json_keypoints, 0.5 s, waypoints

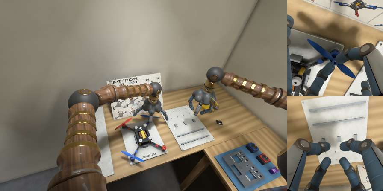R 552 -399 190, 0 0 -100, 80 61 0, 38, tips 0 -29 179, 29 0 179, 0 29 179, -29 1 179. L 684 -131 57, 4 -2 -100, 90 -43 4, 11, tips 0 15 162, 121 0 175, 0 -15 162, -121 0 174. Base. Camera 116 170 852, 68 -28 -68, -33 -94 6
{"right": {"points": [551.9, -399.1, 309.7, 529.0, -416.9, 189.6, 575.5, -381.6, 189.7], "thumb": [0.0, -28.9, 179.0], "index": [28.8, -0.2, 179.0], "middle": [-0.2, 29.0, 179.0], "ring": [-28.6, 0.5, 178.9]}, "left": {"points": [678.8, -128.0, 176.6, 697.3, -137.1, 57.4, 669.8, -123.9, 56.1], "thumb": [0.0, 15.1, 162.4], "index": [121.5, 0.1, 174.6], "middle": [-0.1, -15.0, 162.0], "ring": [-121.4, -0.1, 174.4]}, "base": [0.0, 0.0, 0.000]}

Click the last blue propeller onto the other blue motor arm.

{"right": {"points": [551.5, -399.1, 309.7, 528.5, -417.0, 189.6, 575.2, -381.5, 189.7], "thumb": [0.0, -29.5, 179.1], "index": [29.4, -0.4, 179.1], "middle": [-0.7, 29.8, 178.6], "ring": [-28.7, 0.4, 178.9]}, "left": {"points": [679.0, -128.3, 170.6, 699.8, -138.3, 51.6, 668.4, -123.3, 49.9], "thumb": [0.0, 17.5, 162.7], "index": [121.4, 0.1, 174.7], "middle": [-0.2, -17.8, 162.3], "ring": [-121.5, -0.1, 174.5]}, "base": [0.0, 0.1, 0.000]}
